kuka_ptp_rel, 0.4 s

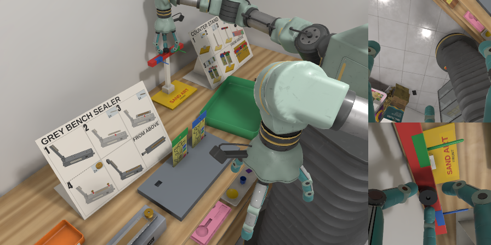R joints 49 88 -36 49 -141 122 28, 271 -786 240, 0 0 -100, 36 93 0, 40, tips 0 -28 147, 25 14 146, -25 14 147. L joints 117 22 -97 78 -108 122 -75, 532 108 413, 0 0 -100, 0 -100 0, 142, tips 0 82 147, 71 -41 147, -71 -41 147. Torso joints 418. Base. Camera 823 329 892, -37 -65 -66, -86 51 -1

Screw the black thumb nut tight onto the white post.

R: PTP_REL {A1 1.23, A2 0.09, A3 -1.63, A4 0.14, A5 0.47, A6 -0.21, A7 -43.49}
R: GRIP(28.3)
R: SET_thumb({thumb_x 0.0, thumb_y 6.0, thumb_z -1.9})
R: SET_index({index_x -7.0, index_y -4.3, index_z -2.3})
R: SET_middle({middle_x 8.1, middle_y -4.9, middle_z -1.8})
